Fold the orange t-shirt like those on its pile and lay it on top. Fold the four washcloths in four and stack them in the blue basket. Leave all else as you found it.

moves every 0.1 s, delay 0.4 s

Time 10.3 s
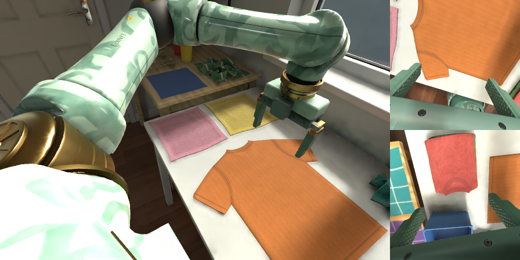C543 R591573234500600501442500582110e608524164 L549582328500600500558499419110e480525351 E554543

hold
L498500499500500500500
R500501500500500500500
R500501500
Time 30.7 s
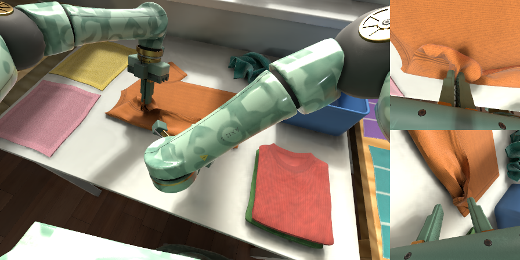C558 R510615312534574558538433563042e549536294 L463615348480590461589500455005e429543318 E512557

hold
hold
R500498503
R499497507
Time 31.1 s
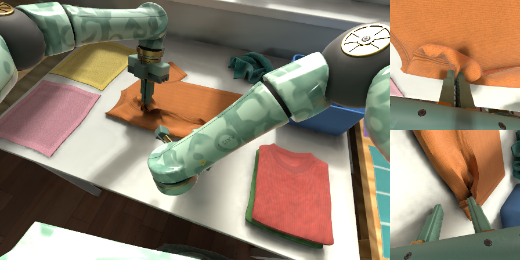C558 R510619313534574558538433564042e549537294 L463615348480590461589500455005e429543318 E512557

R500496510
R501496511
R502497513
R503499514
R505500514
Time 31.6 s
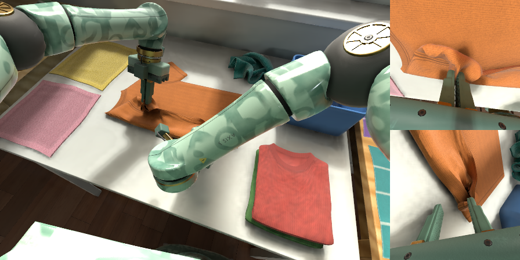C558 R510618315534574558538433564042e550537294 L463615348480590461589500455005e429543318 E512557

R507500514
R508500512500500500500
R509500508
R511500505
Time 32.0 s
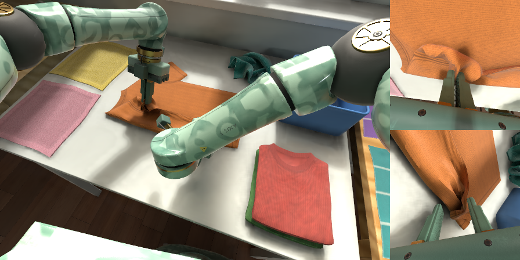C558 R511618321534574558538433564042e552536295 L463615348480590461589500455005e429543318 E512557

R512499503
R512499501
R511499500
hold
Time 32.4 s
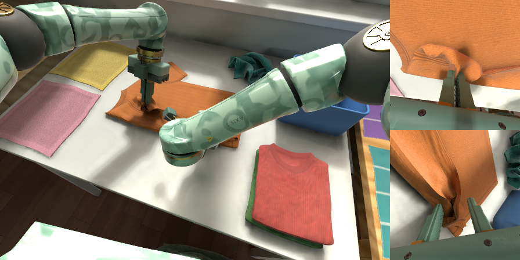C558 R514618325534574558538433564042e555536295 L463615348480590461589500455005e429543318 E512557

R502500499
hold
hold
R501500498500500500490
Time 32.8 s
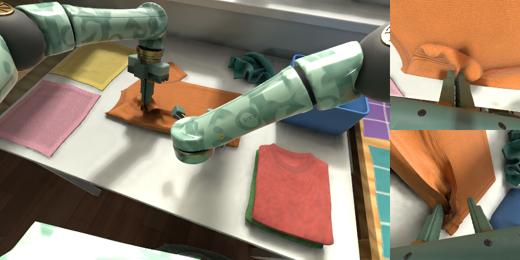C558 R519618326534574558538433564042e559536295 L463615348480590461589500455005e429543318 E512557

R501501497500500500482
R501502496
R500502496500500500491
R500502496
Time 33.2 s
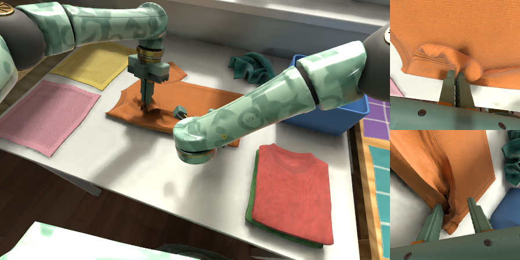C558 R519618326534574558538433564041e560536295 L463615348480590461589500455005e429543318 E512557

R501501496500500500493
R501501496500500500493
R501502496500500500495
R500502496
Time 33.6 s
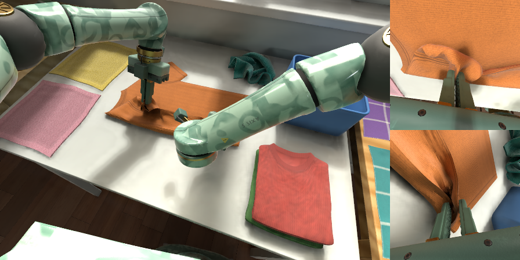C558 R520619324534574558538433564015e559536295 L463615348480590461589500455005e429543318 E512557

R500502496
hold
hold
hold
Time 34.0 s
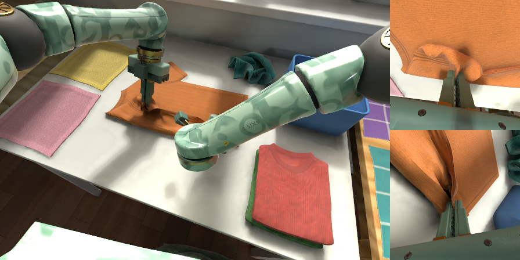C558 R520620323534574558538433564003e559536295 L463615348480590461589500455005e429543318 E512557

hold
hold
L500499500500500500516
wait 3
L500500499500500500525
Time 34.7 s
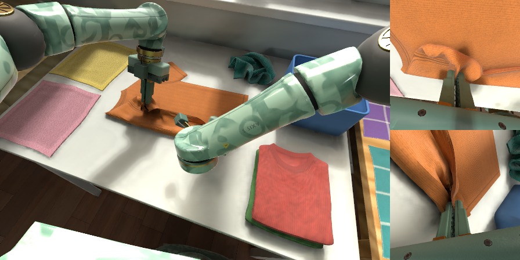C558 R520620322534574558538433564003e559537295 L463615348480590461589500455005e429543318 E512557

hold
hold
hold
L501493502
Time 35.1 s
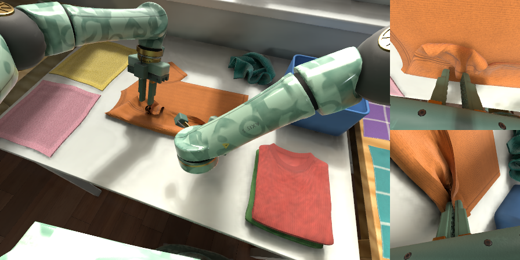C558 R520620322534574558538433564003e559537295 L463615349480590460589500455034e429543318 E512557

L502484507
L502481508502502499500
L501486505503504499500
L500491501504506498500
L500495499505508496500
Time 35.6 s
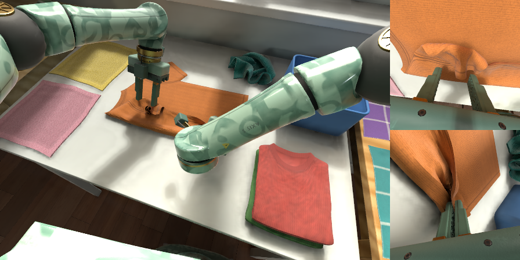C558 R520620322534574558538433564003e559537295 L463614349480590460589500455046e429543318 E512557

L499496497507510495500
L498496496508511495500
L498496495508511495500
L499497494507512494500
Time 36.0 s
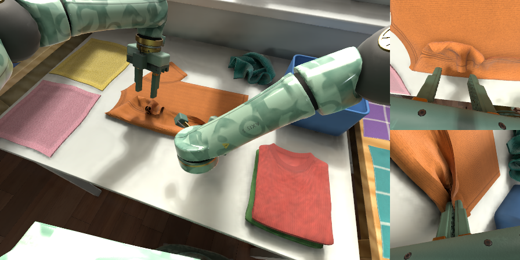C558 R520620322534574558538433564003e559537295 L464608351480591465587500450046e428539318 E512557

L498497493508512494500
L497498492509513494500
L497498491509513494500
L497498490508513494500
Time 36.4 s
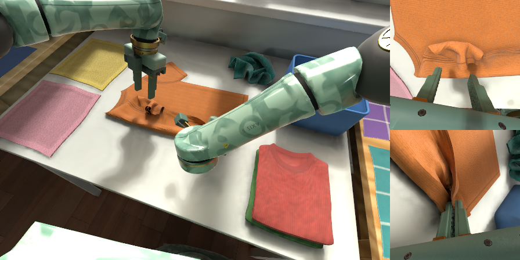C558 R520620322534574558538433564003e559537295 L463607350482596478578500438046e419538316 E512557

L497498490508514493500
L497499490509514493500
L497499490510514493500
L497499490509514494500
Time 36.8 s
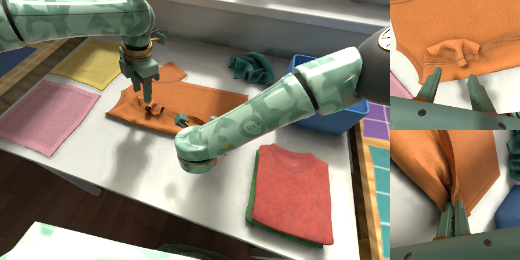C558 R520620322534574558538433564003e559537295 L462606347489599494565503424046e408538312 E512557

L497499491509514494500
L498500492509514493500
L498500493509514495500
L498500494510514500500
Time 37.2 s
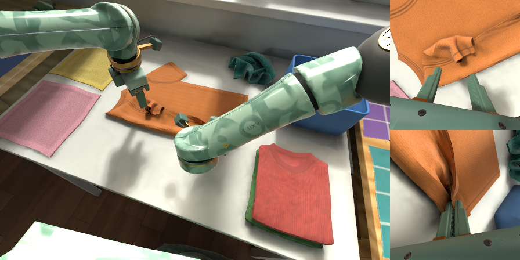C558 R520620322534574558538433564003e559537295 L461605342500599511546510412046e395541304 E512557

L498500494511514503500e493499493
L498501494511513504500
L498501494510513504500
L499502494509513504500
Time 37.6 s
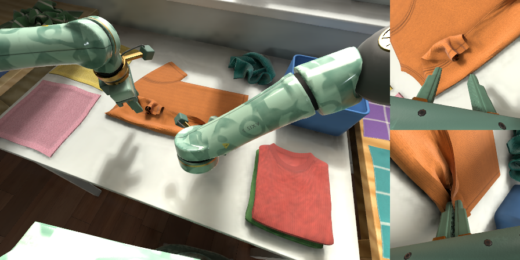C558 R520620322534574558538433564003e559537295 L460605339511597522530518406046e388543298 E512557

L499503495509512504500
L498503496509511503500
L498503496509511503500
L498503496508510503500
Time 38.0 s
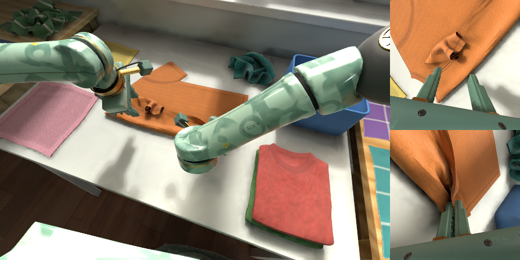C558 R520620322534574558538433564003e559537295 L459605337511593535509534406046e385544295 E512557

L499503496508510503500
L499503496507509503500
L499502497506508502500
L499502497505507502500
